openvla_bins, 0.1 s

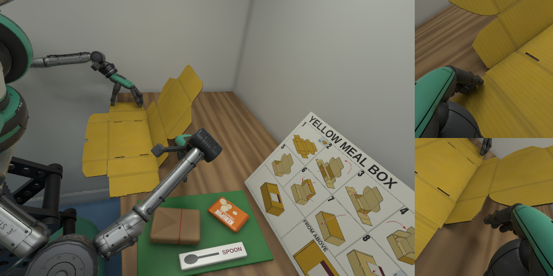R -83 76 722, -18 69 70, -28 -72 64, 96, tips 15 -12 123, 21 104 125, 4 106 125, -12 106 122, -28 104 103. L -366 -153 1052, -5 93 37, -99 -1 -12, 96, tips 15 13 122, 21 -106 124, 4 -107 125, -12 -107 121, -28 -104 102. Base. Camera 1350, 13 -81 -58

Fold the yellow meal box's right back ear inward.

128 128 128 128 128 128 255 128 128 128 128 128 128 128 128 128 128 128 128 128 128 128 128 128 128 128 128 128 237 128 128 128 128 128 128 128 128 128 128 128 128 128 128 128 128 128 128
